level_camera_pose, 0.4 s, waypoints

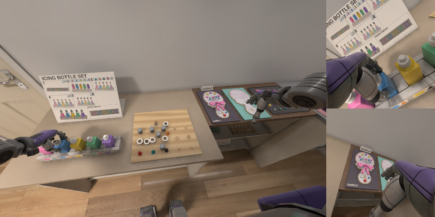R 394 368 313, 0 100 0, 34 0 94, 96, tips 15 -12 123, 21 106 124, 4 106 125, -13 107 122. L -511 527 225, 0 100 0, 12 0 -99, 36, tips 15 -20 124, 24 -71 125, 6 -71 125, -10 -43 56. Base. Camera 1430, 0 75 66, 100 0 0
R599592328500600500534500594096t500500500i500500500m500500500r500500500 L372632306500600500512500401036t500500500i500500500m500500500r500500500 B500500500

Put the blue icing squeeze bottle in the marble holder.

L372632306500600500512500401024t500501500
